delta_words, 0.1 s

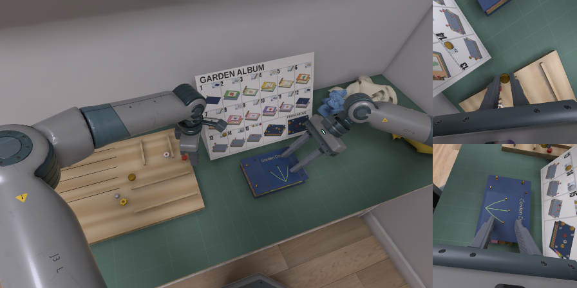R 257 669 397, -55 82 -18, -31 0 95, 50. L -63 655 400, 0 100 1, -7 1 -100, 23. Base. Camera 1522, 1 82 57, 100 -1 0

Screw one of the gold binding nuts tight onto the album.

R down 1 open 1 L right 75 up 7 near 9 ccw 3 close 23 B500500500
